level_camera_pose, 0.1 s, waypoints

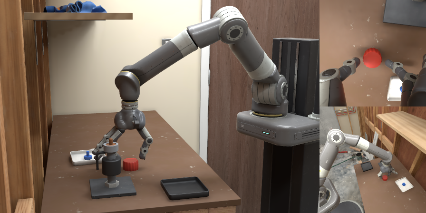R -109 493 1476, -1 100 -1, -96 -1 -27, 65, tips 0 -46 176, 30 124 157, 0 43 178, -30 124 157. Base. Camera 547, 0 21 98, 100 0 0
R473623619499600499404499473065t500500500i500500500m500500500r500500500 B500500500

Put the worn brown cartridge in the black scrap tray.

R472608611485599493401484493036t500516500m500484500
